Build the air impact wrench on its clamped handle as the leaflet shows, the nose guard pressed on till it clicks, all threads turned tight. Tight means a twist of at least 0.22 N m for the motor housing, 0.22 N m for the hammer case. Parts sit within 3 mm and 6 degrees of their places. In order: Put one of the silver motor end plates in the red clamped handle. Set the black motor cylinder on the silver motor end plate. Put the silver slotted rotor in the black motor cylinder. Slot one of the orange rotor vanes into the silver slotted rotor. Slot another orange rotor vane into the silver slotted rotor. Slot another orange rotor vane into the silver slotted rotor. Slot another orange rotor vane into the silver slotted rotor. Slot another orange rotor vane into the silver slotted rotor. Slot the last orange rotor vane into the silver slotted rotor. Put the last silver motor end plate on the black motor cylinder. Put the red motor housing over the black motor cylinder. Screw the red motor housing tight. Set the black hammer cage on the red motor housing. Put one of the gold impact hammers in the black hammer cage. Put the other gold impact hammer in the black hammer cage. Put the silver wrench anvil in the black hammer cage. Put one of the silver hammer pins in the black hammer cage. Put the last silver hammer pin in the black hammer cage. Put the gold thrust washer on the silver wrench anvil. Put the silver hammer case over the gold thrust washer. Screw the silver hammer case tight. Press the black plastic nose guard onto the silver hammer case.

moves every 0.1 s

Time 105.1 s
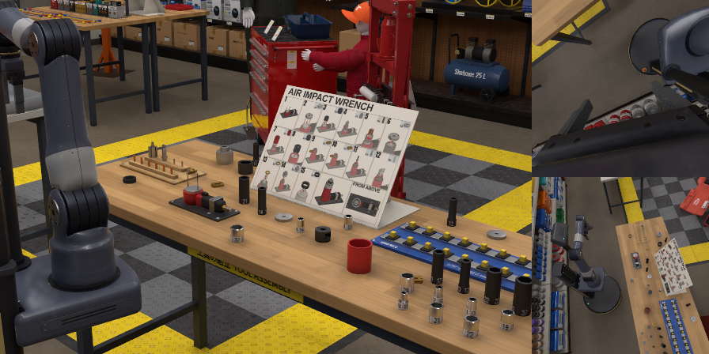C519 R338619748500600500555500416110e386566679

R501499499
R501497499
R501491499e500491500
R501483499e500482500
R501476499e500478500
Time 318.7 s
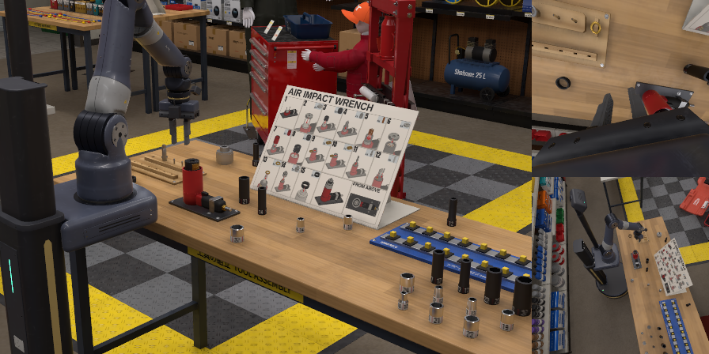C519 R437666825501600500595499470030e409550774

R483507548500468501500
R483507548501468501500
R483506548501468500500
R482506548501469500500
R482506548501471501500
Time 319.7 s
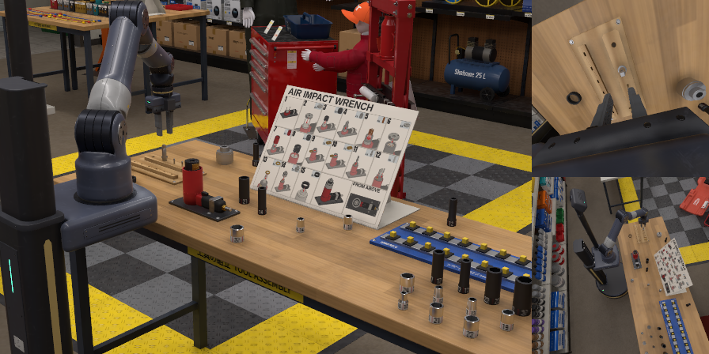C519 R418674879500600499573500569030e406572809

R495514516501496500500
R498516507
R499510501
R499502500
R500499499
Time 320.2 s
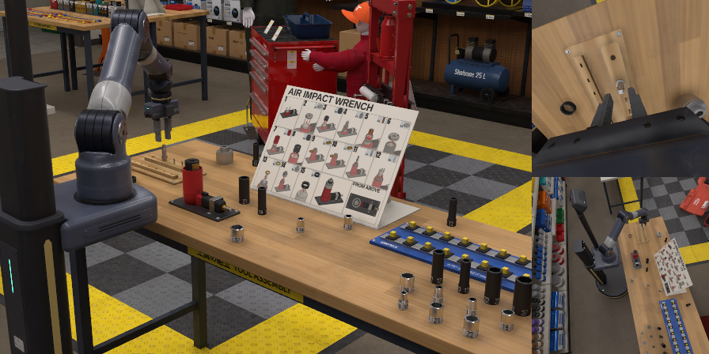C519 R417680884500600500570500571030e406578813

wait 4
R500498498
hold
hold
hold
R500506499
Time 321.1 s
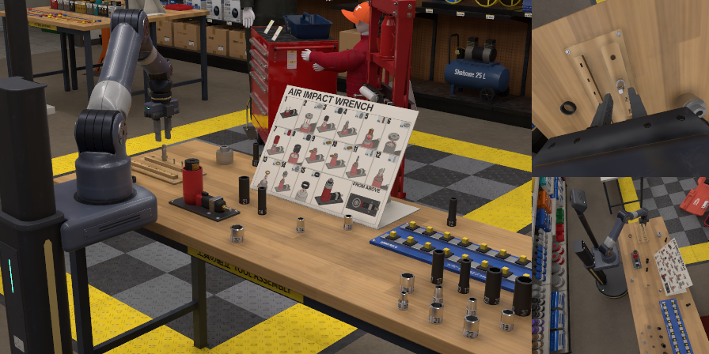C519 R417680884500600500570500571030e406577813

R500514499
R501518499
R501518499
R501517499
R500514499
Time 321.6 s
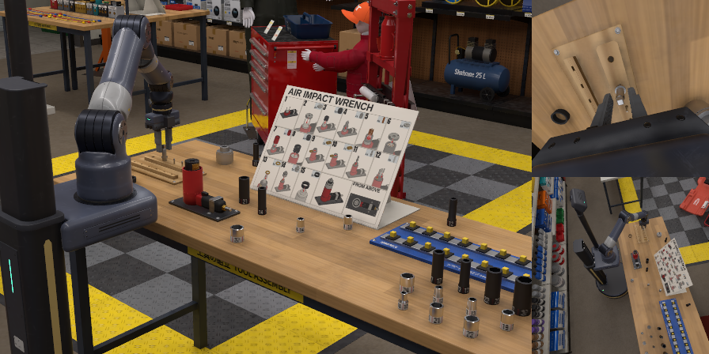C519 R417690884500600500570500571030e406582816

R500507499
R500502498
hold
hold
R500499499500500500470
hold
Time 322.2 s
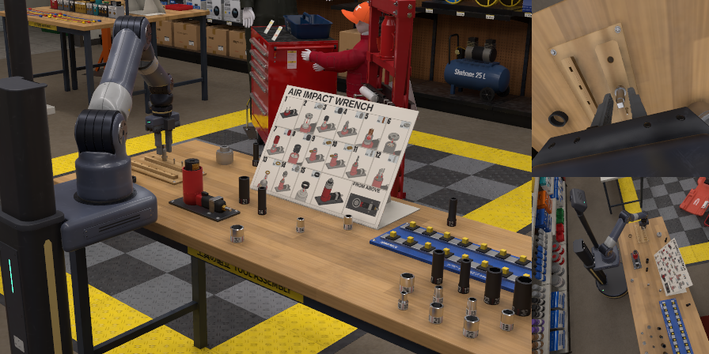C519 R417692884500600500570500571025e407583817

hold
hold
hold
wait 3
R500489499
R500476499
